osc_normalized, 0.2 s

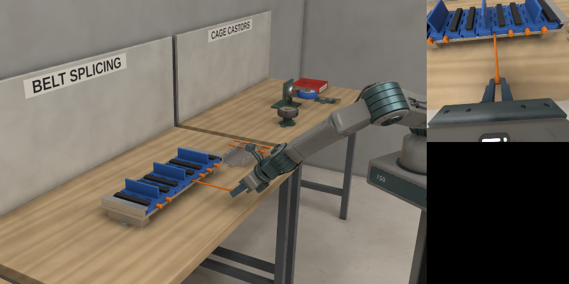R 580 -304 53, 33 -63 -70, -88 -47 0, 12. Base. Camera 1429 899 802, -50 -79 -36, -85 53 0

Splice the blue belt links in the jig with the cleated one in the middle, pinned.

[0.040, -0.076, 0.005, 0.000, 0.000, 0.000, 0.99, 0.000, 0.000, 0.000]
